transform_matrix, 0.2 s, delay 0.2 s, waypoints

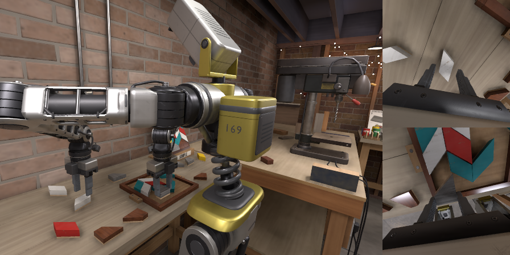R 199 77 62, 0 -5 -100, 0 -100 5, 49. L 415 269 57, 0 0 -100, -97 -24 0, 51. Base. Camera -287 553 439, 60 -78 -20, -79 -62 4
right matrix: 1.000 0.001 -0.005 0.199 0.001 -0.999 -0.048 0.077 -0.005 0.048 -0.999 0.062; gripper: 0.049
left matrix: 0.238 -0.971 -0.002 0.415 -0.971 -0.238 0.001 0.269 -0.002 0.002 -1.000 0.057; gripper: 0.051
base: 0.000 0.000 0.000

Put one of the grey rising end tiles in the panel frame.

right matrix: 1.000 0.000 -0.004 0.201 0.000 -0.999 -0.049 0.076 -0.004 0.049 -0.999 0.048; gripper: 0.044
left matrix: 0.232 -0.973 -0.003 0.416 -0.973 -0.232 -0.005 0.267 0.004 0.004 -1.000 0.040
base: 0.001 0.000 0.000
